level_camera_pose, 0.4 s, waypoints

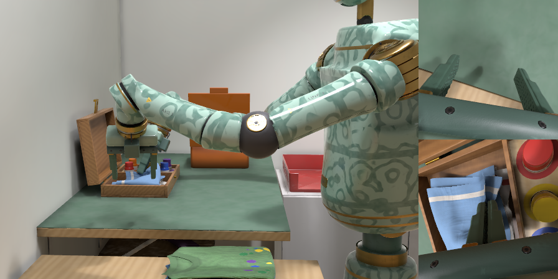R -202 350 1674, -38 88 -27, 5 31 95, 2. L -175 279 1300, -4 89 45, 100 0 8, 77. Base. Camera 399, 0 15 99, 100 0 0
R449587668462588473505531595002 L456570575496589545600500508077 B500500500

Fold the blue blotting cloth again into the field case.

R450588669461588473505531595004
